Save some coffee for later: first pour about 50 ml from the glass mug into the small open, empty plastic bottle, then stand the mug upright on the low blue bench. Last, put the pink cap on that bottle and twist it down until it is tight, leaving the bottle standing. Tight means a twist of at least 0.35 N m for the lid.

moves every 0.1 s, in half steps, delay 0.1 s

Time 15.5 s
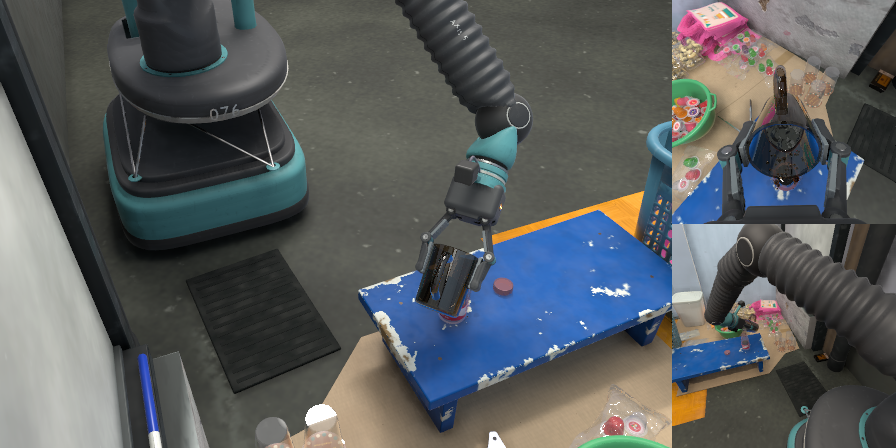C539 R533642394462563432413500549064e497540476

hold
hold
hold
hold
hold
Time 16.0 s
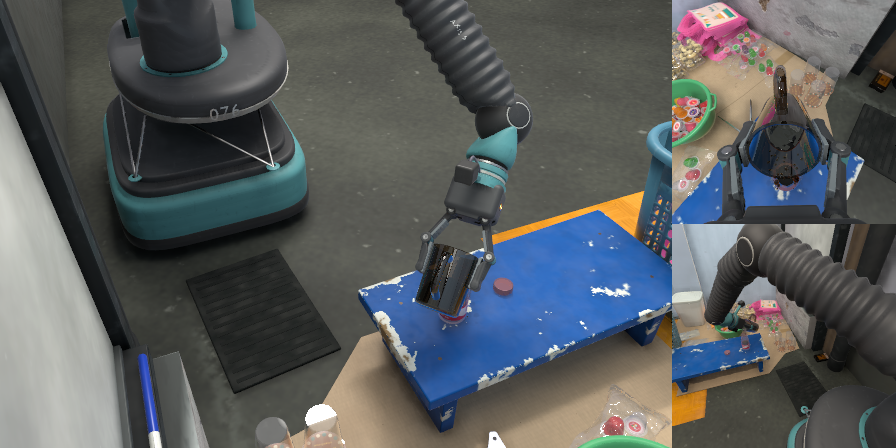C539 R533642394462563432413500549064e497540476

hold
R499486498504500498500
R496474497508500494500
R495460494515500490500
R496452491520500490500
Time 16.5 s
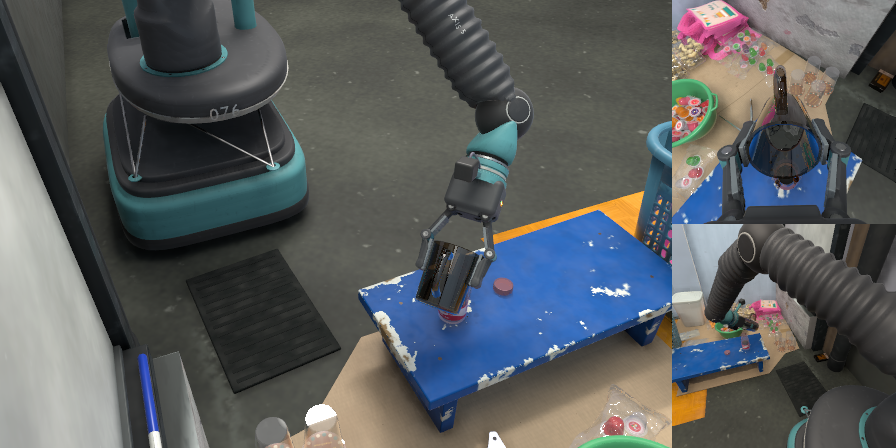C539 R533639394463566434413500549064e496538476

R498438492525500487500
R503434496530498483500
R525448514531492482500
R552472532530486485500
R574494550528480488500
